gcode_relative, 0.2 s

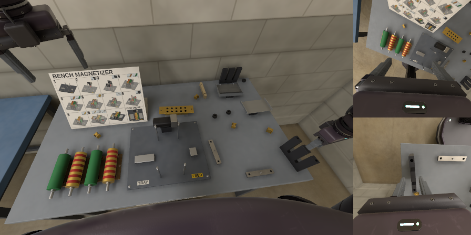R 309 -591 977, 0 0 -100, -13 99 0, 36. L 468 246 1292, 0 0 -100, 35 -94 0, 110. Base. Camera 128 -11 1511, 58 -7 -81, -12 -99 0

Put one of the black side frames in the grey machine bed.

T1 G91 G1 X0.1 Y0.5 Z-2.6
T2 G91 G1 X-0.5 Y0.2 Z0.2
